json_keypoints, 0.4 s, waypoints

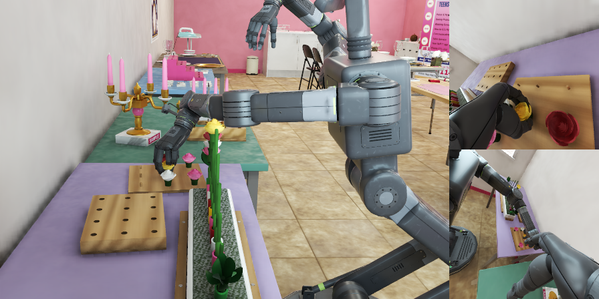R 291 -330 396, 0 0 -100, 50 86 0, 96, tips 15 -12 123, 21 106 124, 4 106 125, -13 107 122, -28 104 102. L 595 -44 32, 2 4 -100, -56 -83 -5, 19, tips 15 -27 124, 24 -61 125, 7 -61 125, -10 -41 60, -22 -40 54. Base. Camera 385 1259 501, 2 -96 -29, -100 -3 3
{"right": {"points": [291.1, -329.9, 516.2, 261.8, -380.1, 396.2, 320.2, -279.9, 396.2], "thumb": [14.9, -12.0, 123.1], "index": [21.1, 105.6, 124.2], "middle": [4.0, 106.3, 125.3], "ring": [-12.5, 106.7, 121.6], "little": [-28.2, 104.4, 102.2]}, "left": {"points": [592.1, -49.3, 152.1, 584.1, -60.3, 31.3, 605.7, -28.3, 33.1], "thumb": [14.9, -27.3, 123.8], "index": [23.8, -61.3, 125.4], "middle": [6.6, -60.5, 124.7], "ring": [-9.5, -41.0, 59.9], "little": [-21.6, -40.3, 54.4]}, "base": [0.0, 0.0, 0.000]}

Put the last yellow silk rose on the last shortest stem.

{"right": {"points": [291.0, -329.9, 516.2, 261.7, -380.2, 396.3, 320.2, -279.9, 396.2]}, "left": {"points": [593.3, -37.2, 212.1, 589.5, -43.6, 91.8, 603.3, -23.8, 92.7], "thumb": [15.4, -30.2, 123.6], "index": [23.2, -58.7, 124.7], "middle": [6.5, -59.0, 124.2], "ring": [-9.6, -41.1, 60.1], "little": [-21.3, -40.3, 54.4]}, "base": [0.0, 0.1, 0.000]}
